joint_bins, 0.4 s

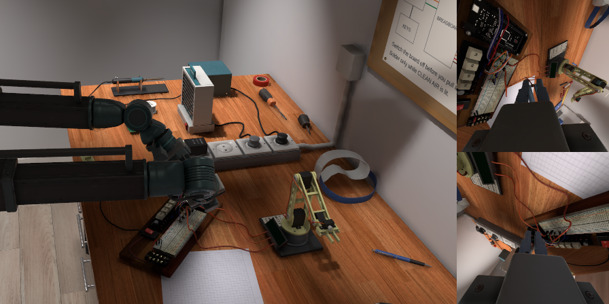R joints 8 200 206 39 -77 68, 925 -151 845, 32 57 -76, -92 -2 -40, 7. L joints -15 180 180 18 -50 92, 920 -122 853, 56 -39 -73, 79 2 61, 14. Torso joints 538. Camera 584 -1073 1619, 32 78 -54, 94 -32 9

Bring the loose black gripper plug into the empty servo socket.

126 127 127 117 131 129 13 121 129 129 93 127 156 45 129
